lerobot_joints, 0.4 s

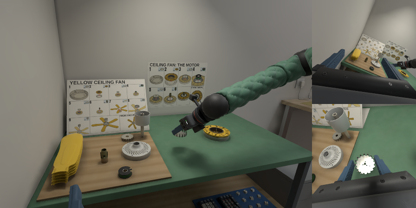R joints 71 63 -101 130 17 -70 -87, 666 -275 98, 71 -7 -70, -11 -99 0, 59. L joints -23 -4 21 144 -109 48 -40, 508 285 213, 91 -41 8, -42 -89 20, 110. Torso joints 757. Base. Camera 277 292 416, 66 -69 -29, -72 -69 3
{"right_j1.pos": 70.7, "right_j2.pos": 63.2, "right_j3.pos": -100.8, "right_j4.pos": 130.0, "right_j5.pos": 16.7, "right_j6.pos": -70.0, "right_j7.pos": -87.1, "right_grip.pos": 54, "left_j1.pos": -23.0, "left_j2.pos": -3.5, "left_j3.pos": 21.0, "left_j4.pos": 143.8, "left_j5.pos": -109.2, "left_j6.pos": 47.6, "left_j7.pos": -40.3, "left_grip.pos": 100, "t1.pos": 756.6, "forward.pos": 0.0, "left.pos": 0.0, "turn_left.pos": 0.0}

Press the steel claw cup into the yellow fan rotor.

{"right_j1.pos": 69.0, "right_j2.pos": 73.2, "right_j3.pos": -99.8, "right_j4.pos": 130.5, "right_j5.pos": 16.4, "right_j6.pos": -67.4, "right_j7.pos": -85.5, "right_grip.pos": 40, "left_j1.pos": -22.9, "left_j2.pos": -3.5, "left_j3.pos": 21.1, "left_j4.pos": 143.7, "left_j5.pos": -109.3, "left_j6.pos": 47.6, "left_j7.pos": -40.3, "left_grip.pos": 100, "t1.pos": 756.6, "forward.pos": 0.0, "left.pos": 0.1, "turn_left.pos": 0.0}
